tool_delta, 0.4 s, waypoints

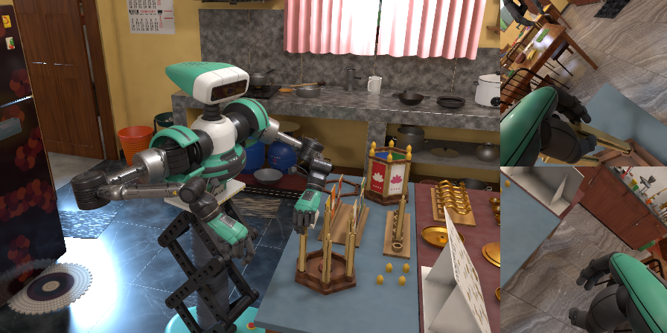R -51 700 989, 0 100 0, 95 0 -31, 34, tips 15 22 124, 24 71 125, 6 71 125, -10 40 66, -21 39 60. L 164 812 1313, 0 100 -8, 55 7 84, 17, tips 16 -31 124, 21 -65 126, 4 -61 127, -10 -41 66, -22 -39 60. Base. Camera 1031, -1 40 92, 100 2 0

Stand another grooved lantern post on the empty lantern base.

R500500500500500500501t500500500i500500500r500500500l501500499 L500501517500500500485t499494498m500506498r500500500l500501499 B500500500
